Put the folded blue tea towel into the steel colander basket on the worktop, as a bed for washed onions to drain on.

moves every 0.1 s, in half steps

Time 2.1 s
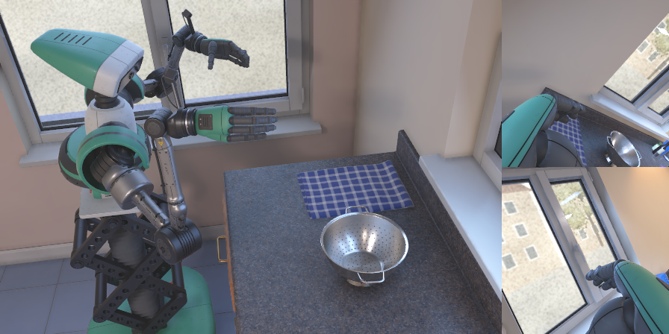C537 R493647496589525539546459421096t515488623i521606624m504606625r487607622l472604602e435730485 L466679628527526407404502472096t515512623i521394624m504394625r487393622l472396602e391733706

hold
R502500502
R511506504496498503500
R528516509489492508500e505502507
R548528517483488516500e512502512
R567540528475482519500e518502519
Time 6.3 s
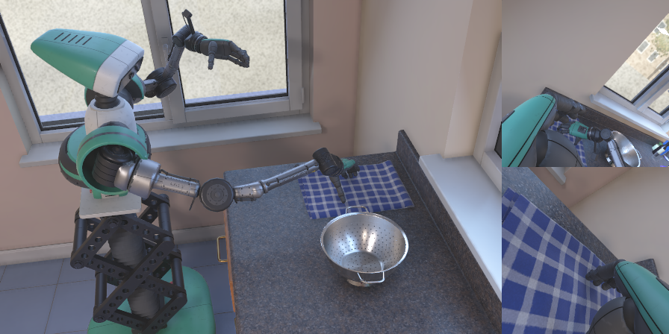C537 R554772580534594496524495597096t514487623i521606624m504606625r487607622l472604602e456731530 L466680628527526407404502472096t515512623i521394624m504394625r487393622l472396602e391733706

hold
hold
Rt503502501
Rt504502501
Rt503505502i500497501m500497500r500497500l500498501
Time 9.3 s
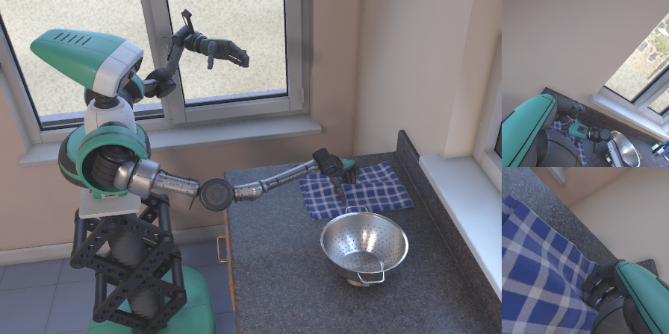C537 R554772580535594497524495597075t513487622i521585625m504568625r488567622l473572609e456731530 L466679628527526407404502472096t515512623i521394624m504394625r487393622l472396602e391733706

Ri500494500m500495500r500495500l500495500
Rm500495500r500495500l500495500
Ri500494500m500495500r500495500l500495500
Rm500495500r500495500l500495500
Ri501495500m500494500r500495500l500495500
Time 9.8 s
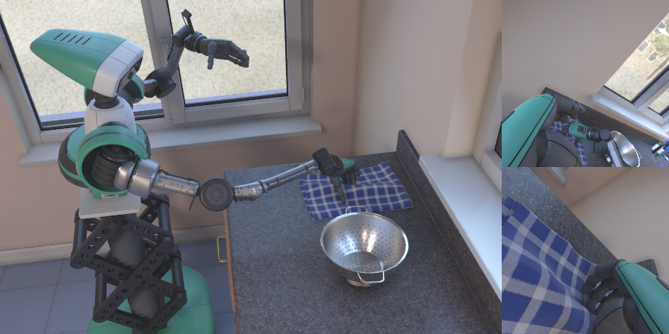C537 R554772581535594497524495597069t513487622i520582625m504560626r488559622l472564609e456731530 L466679628527526407404502472096t515512623i521394624m504394625r487393622l472396602e391733706

Ri501495500m500494499r500495500l500495500 L502500500
Rm500494499r500495500l500495500
Ri501495500m500495500r500495500l500495500
Rm500495500r500495500l500495500
Rt502501501i500495500m500495500r500495500l500495500
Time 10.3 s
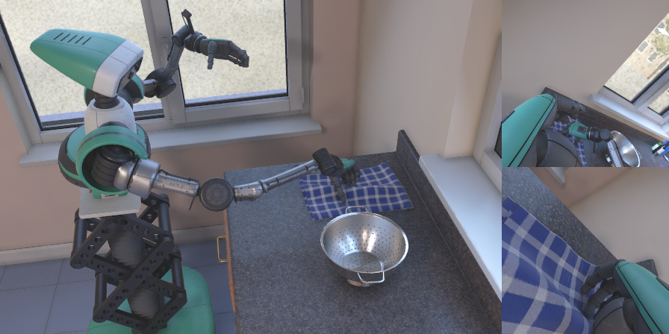C537 R554772581535594497524495597064t513487622i521580625m504552625r488551622l472556609e456731530 L465679628527526407404502472096t515512623i521394624m504394625r487393622l472396602e391733706

Rm500495500r500495500l500495500
Rm500495500l500495500
Ri501495500l500495500
hold
hold
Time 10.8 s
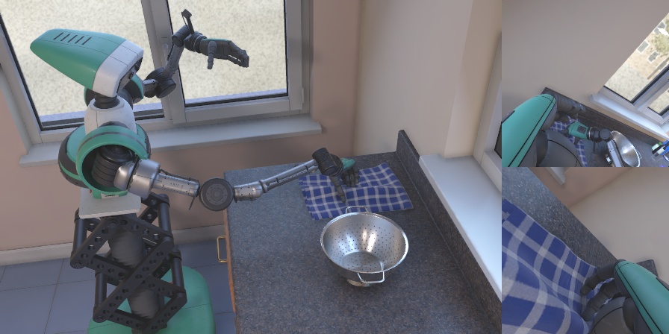C537 R554772581535594497524495597061t513486622i521577625m504547626r488547622l472549609e456731530 L465679628527526407404502472096t515512623i521394624m504394625r487393622l472396602e391733706

hold
Ri500496500
hold
Ri500496500
Ri501495500
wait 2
Ri500495500
hold
Ri500495500
Ri501494500
hold
Rt502509503i501496499m500498499r500507500l500507500
Rt502522505i500490498m500495497
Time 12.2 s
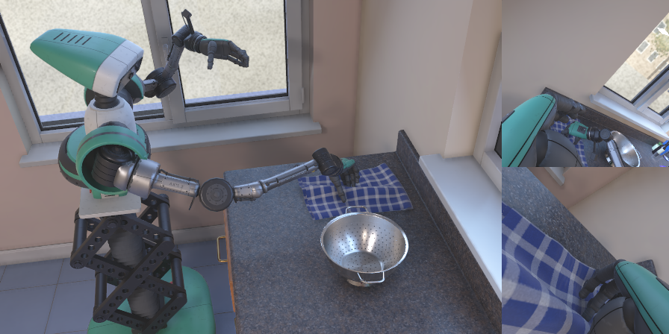C537 R554772581535594497524494597055t513488623i521572625m504545625r488550622l472552609e456732530 L465679628527526407404502472096t515512623i521394624m504394625r487393622l472396602e391733706

Rt502534505i500485496m501493496r500505500
Rt503535503i500484496m501494496r500499500l501500500
Rt505528502i500489497l500497500
Rt506519500
R500514500r500499500
